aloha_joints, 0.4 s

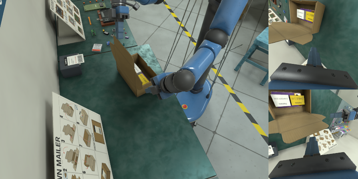R joints -18 23 103 26 -95 19, 579 47 317, 29 56 -78, -24 83 51, 0. L joints 26 21 82 40 -103 -11, 564 298 189, 23 -59 -77, -3 79 -61, 0. Torso joints 790. Base. Camera 855 728 870, -27 -54 -80, -88 47 -2
[0.460, 0.366, 1.424, 0.705, -1.794, -0.186, 0.00, -0.310, 0.403, 1.791, 0.460, -1.664, 0.325, 0.00, 0.790, 0.000, 0.000, 0.000]

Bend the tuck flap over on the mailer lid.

[0.449, 0.384, 1.365, 0.699, -1.756, -0.205, 0.00, -0.308, 0.374, 1.774, 0.460, -1.623, 0.303, 0.00, 0.790, 0.000, 0.000, 0.000]
